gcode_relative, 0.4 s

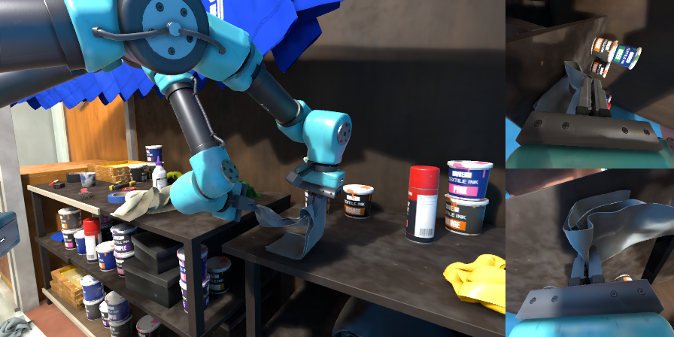R 803 -24 812, -4 17 -98, -50 85 17, 3. L 689 115 803, 84 41 -36, 33 16 93, 3. Camera 437 -517 999, 38 91 -14, 92 -39 -2

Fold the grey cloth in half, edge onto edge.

T1 G91 G1 X6.1 Y-9.4 Z-14.0 A-0.3 B-0.6 C0.5 S0.0
T2 G91 G1 X17.7 Y-5.8 Z3.0 A0.0 B0.0 C0.0 S0.4
